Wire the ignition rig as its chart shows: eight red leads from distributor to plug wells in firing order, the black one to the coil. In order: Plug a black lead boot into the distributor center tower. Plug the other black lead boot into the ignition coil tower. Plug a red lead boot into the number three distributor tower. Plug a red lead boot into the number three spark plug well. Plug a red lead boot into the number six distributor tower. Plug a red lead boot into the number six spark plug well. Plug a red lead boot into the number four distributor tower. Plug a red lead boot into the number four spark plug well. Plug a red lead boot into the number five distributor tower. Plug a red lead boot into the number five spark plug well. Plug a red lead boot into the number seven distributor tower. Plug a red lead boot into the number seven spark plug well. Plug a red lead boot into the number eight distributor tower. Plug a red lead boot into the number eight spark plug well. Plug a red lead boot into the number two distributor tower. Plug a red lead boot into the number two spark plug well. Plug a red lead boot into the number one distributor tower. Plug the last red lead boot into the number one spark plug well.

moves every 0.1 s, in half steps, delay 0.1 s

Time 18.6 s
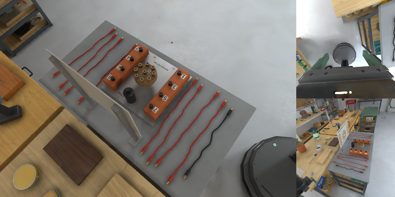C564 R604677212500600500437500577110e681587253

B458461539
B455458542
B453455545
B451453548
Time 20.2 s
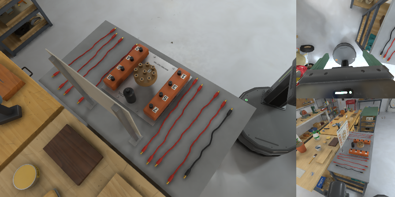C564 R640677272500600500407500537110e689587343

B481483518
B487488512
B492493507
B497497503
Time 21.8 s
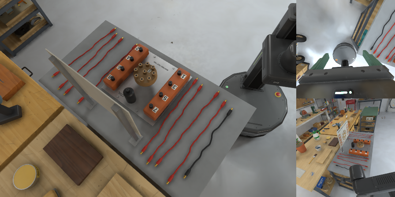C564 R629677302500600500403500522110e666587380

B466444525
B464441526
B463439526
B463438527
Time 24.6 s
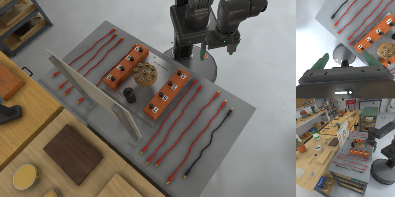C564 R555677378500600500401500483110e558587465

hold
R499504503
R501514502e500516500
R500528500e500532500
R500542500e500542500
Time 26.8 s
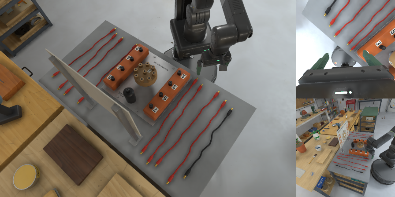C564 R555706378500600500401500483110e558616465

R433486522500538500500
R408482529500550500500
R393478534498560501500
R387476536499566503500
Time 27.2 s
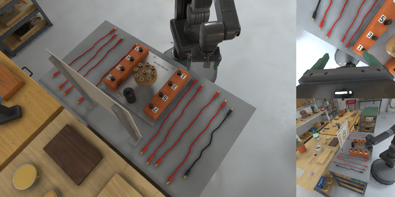C564 R538703383500600500401500515110e553615470

R385476537499566503500
R385478537498566501500
R391478538497564502500
R401478536498558504500
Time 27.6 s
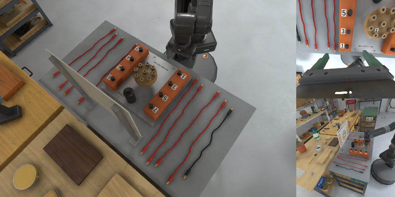C564 R514698390500600499420501561110e549615473

R426484526498544504500
R451490517499528503500
R477494509499514503500
hold
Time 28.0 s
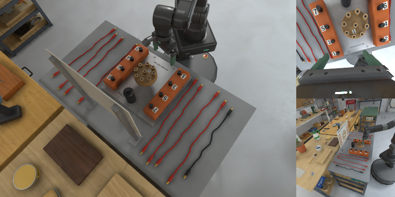C564 R500695395498600498440501580110e547615473

R501500502
hold
hold
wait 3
R503498501
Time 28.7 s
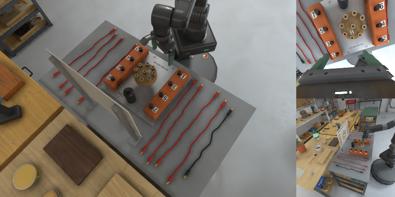C564 R499695395497600498442500581110e547615473

hold
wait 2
R514504493502498496460
R533508480505498494460
R556516462510496490460
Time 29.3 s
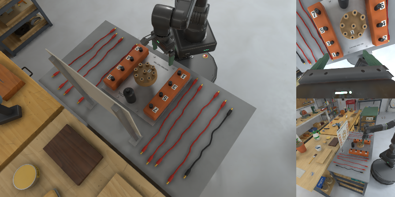C564 R500695395498600498441500581110e547615473

R575522447513494487460
R590526436515492483460
R598526434515492483460
R601528431515492483481
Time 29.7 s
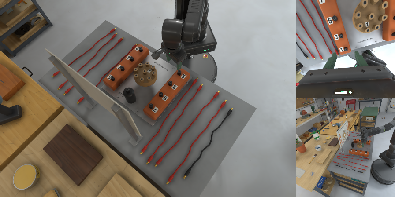C564 R515699384507599508438498578047e547617461

R601528431515492483500
R602530433515494483500
R602530433513494484500
R603530435512492482500
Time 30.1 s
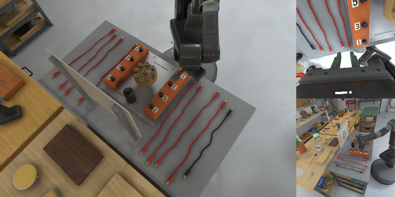C564 R537706369518596520433497574028e550624443

R601530436512492482500
R600532437512494485500
R601536439512494485500
R598542441510494483500
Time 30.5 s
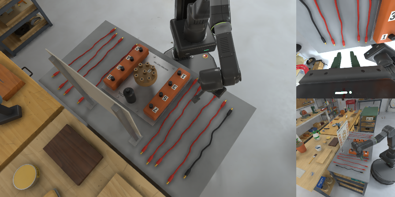C564 R558713355527591530429498570028e556634426

R588550445512494482500
R570560457513494484500
R550566471513496484500
R526556485511498488500
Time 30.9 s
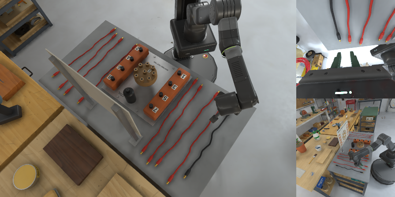C564 R577724343535584541425499566028e562650409

R508540494509500492500
R502520499
hold
R499498503499500498500
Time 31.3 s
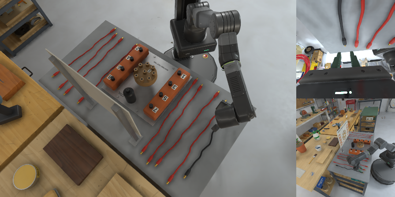C564 R581733341540579547425499566028e563658403

hold
hold
R501498502
hold
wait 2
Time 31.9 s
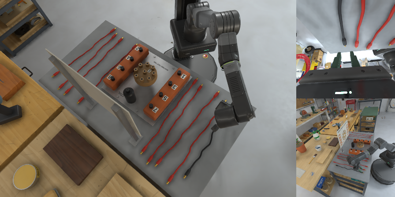C564 R581733341541579546425500566028e562658403

hold
R499498503
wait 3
R501514502505504494500
R502532503512508489500
R501548502512510489500
R501548502509508492500
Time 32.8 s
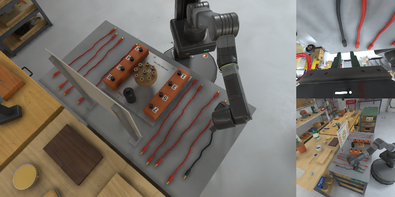C564 R581736341545575548427500568028e561661401

R501536502
R501524502502500499472
hold
hold
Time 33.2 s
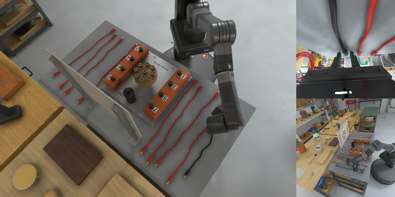C564 R581745341550571550429500570028e560666397

hold
hold
hold
hold
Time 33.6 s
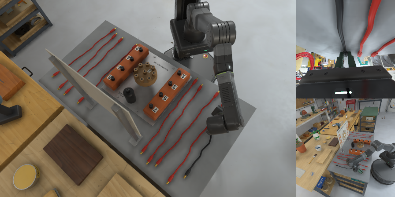C564 R581745341549571550429500570013e560666397

R501492502
R501482502
R499470503
R499464503
R500474500
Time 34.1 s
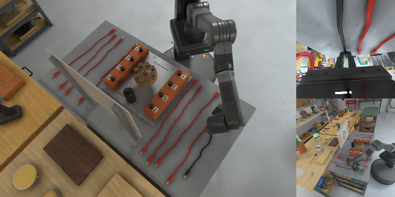C564 R581742341549571550429500570013e560664398

hold
R501498502
hold
R499498503
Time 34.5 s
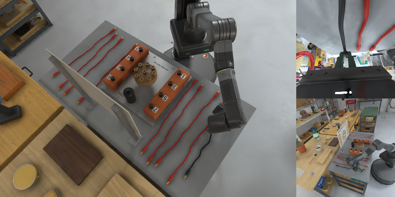C564 R581739341549571550429500570013e560663399

hold
hold
R499488513498502504500
R496476529497502509500
R490458553494502516500
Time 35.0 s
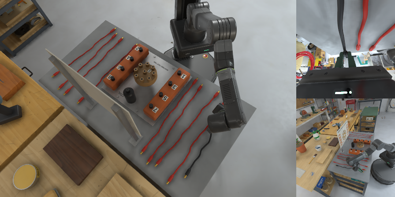C564 R581738341549572550429499571013e560662400

R484446569492504524500
R471436582489506530500
R461436589488506532500
R448442591486506533500
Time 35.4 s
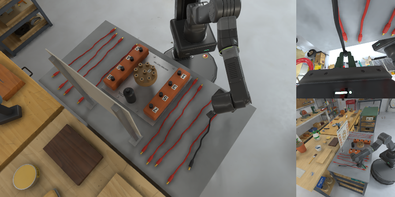C564 R576726358536583542433492574013e561638422

R437448589486506533500
R426452587486506533500
R418456582484506533500
R410462578482506534500
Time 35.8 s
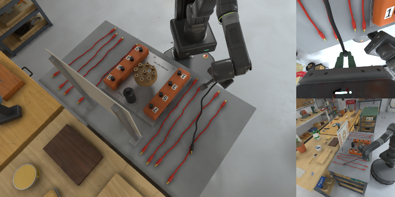C564 R562715376517593531440485578013e558622446

R406464576482508534500
R400468570482508534500
R393472563480506535500
R386474553479506536500
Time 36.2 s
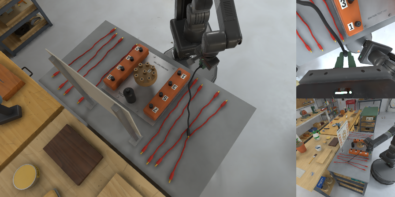C564 R541708392495598517448482584013e555615469

R382476544477508537500
R377482526474508540500
R373486512472508541500
R370490494472506541500
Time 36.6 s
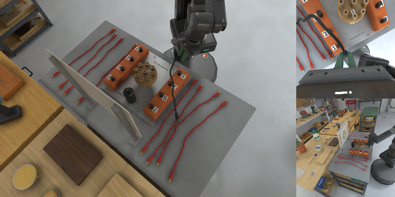C564 R519704399472596503456485589013e553613481

R371494481469504540500
R373502470471504539500
R383506466471504536500
R405516468476502529500
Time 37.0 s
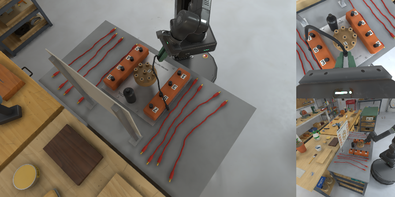C564 R492703396447583486463492593013e552613481

R433522476480500521500
R461520485489500512500
R483516492495500506500
hold
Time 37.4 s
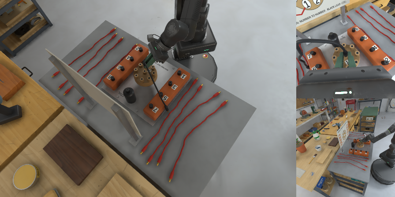C564 R476707391435572475464499593013e548615473

R499502498
hold
hold
hold
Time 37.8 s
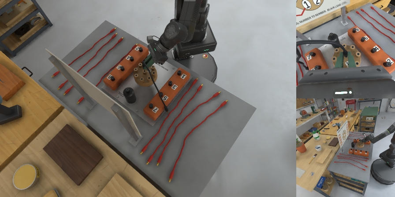C564 R476709391434571475464500593013e547615472

hold
hold
hold
hold
